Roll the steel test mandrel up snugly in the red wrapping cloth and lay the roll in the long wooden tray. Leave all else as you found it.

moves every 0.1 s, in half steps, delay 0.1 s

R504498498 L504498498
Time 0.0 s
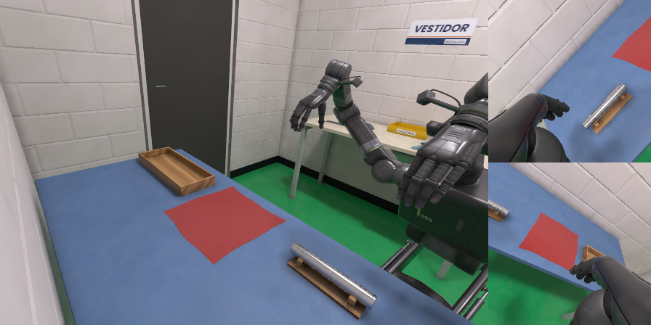C524 R564554459500600500414500449096t515488623i521606624m504606625r487607622l472604602e624550523 L592556352500600500586500551096t515512623i521394624m504394625r487393622l472396602e668541317

R502500499 L502500499
Re499496503 Le499496498
R502500499e500488506 L502502499e503490497
Re503482512 Le507484495
R504500498e501478513 Le507482495
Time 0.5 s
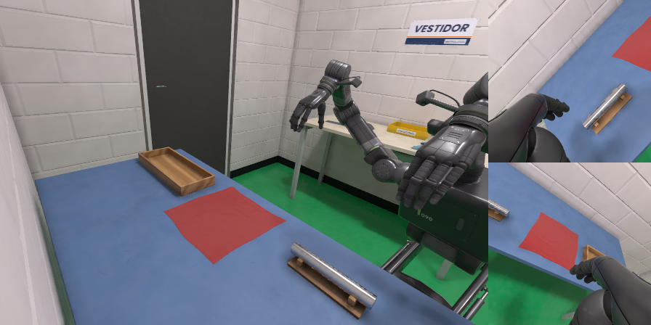C524 R564554459500600500414500449096t515488623i521606624m504606625r487607622l472604602e624549524 L592556352500600500586500551096t515512623i521394624m504394625r487393622l472396602e668540317

Re502474514 Le509476496
Re504470516 L501502497e511472495
Re505468517 Le512470497
Re505466517 Le512470497
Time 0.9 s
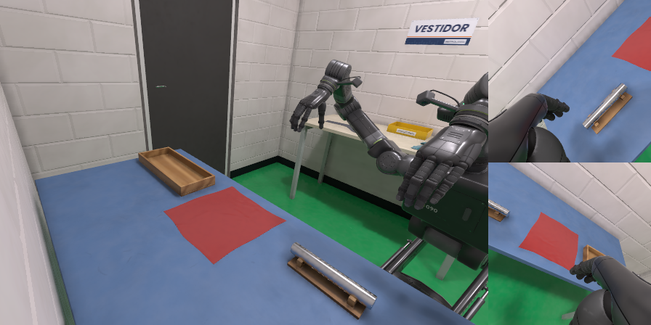C524 R564554459500600500414500449096t515488623i521606624m504606625r487607622l472604602e625544527 L592556352500600500586500551096t515512623i521394624m504394625r487393622l472396602e670535316

Re504466516 Le510470498
Re504466516 L502500499e511470500
R502498499e504466516 L502498499e512468502
Re505466513 Le512468502
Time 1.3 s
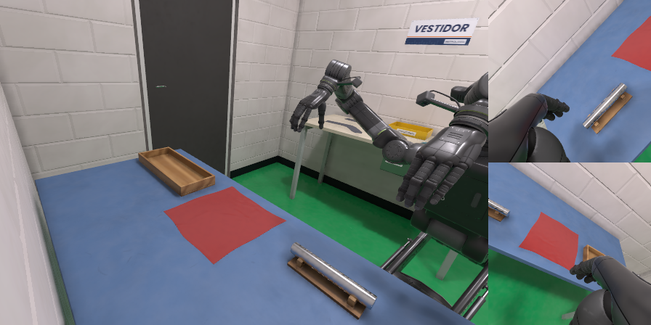C524 R564554459500600500414500449096t515488623i521606624m504606625r487607622l472604602e626537531 L592556352500600500586500551096t515512623i521394624m504394625r487393622l472396602e673529315

R504496498e505468511 Le510472502
Re504474509 L504498498e507476501
Re503478507 L504496498e505480502
R504496500e502484506 Le503484503
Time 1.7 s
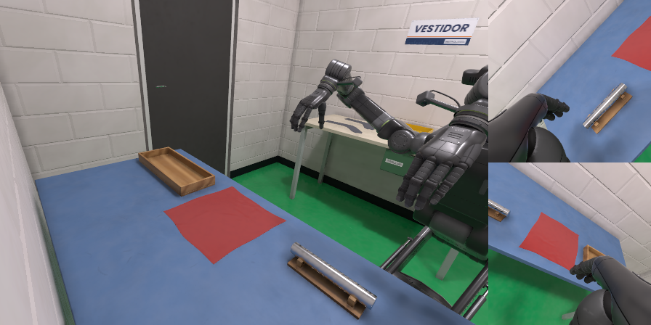C524 R564554459500600500414500449096t515488623i521606624m504606625r487607622l472604602e627530533 L592556352500600500586500551096t515512623i521394624m504394625r487393622l472396602e675523316

Re502490506 L502494499
hold
R502496499
hold
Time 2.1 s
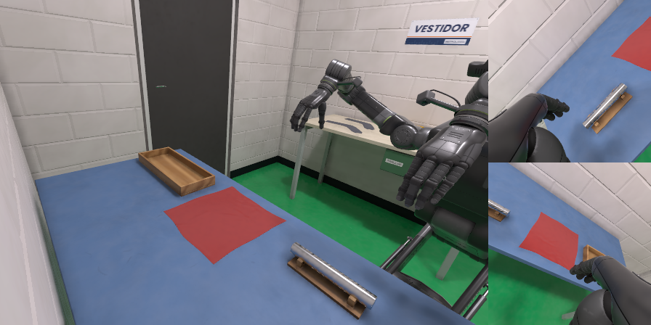C524 R564554459500600500414500449096t515488623i521606624m504606625r487607622l472604602e628527534 L592556352500600500586500551096t515512623i521394624m504394625r487393622l472396602e676521316

L504496500
hold
hold
B500499500
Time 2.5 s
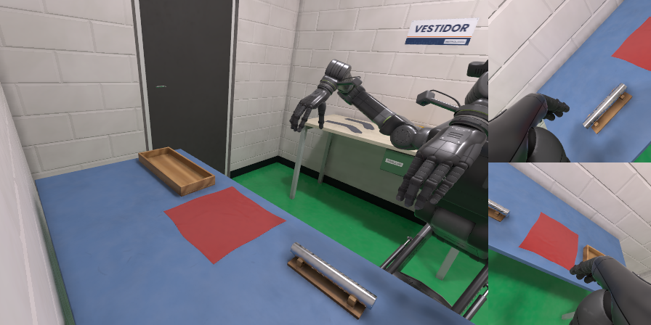C524 R564554459500600500414500449096t515488623i521606624m504606625r487607622l472604602e628528534 L592556352500600500586500551096t515512623i521394624m504394625r487393622l472396602e676521316

B501495501
B504489502
B506482504
B508475505
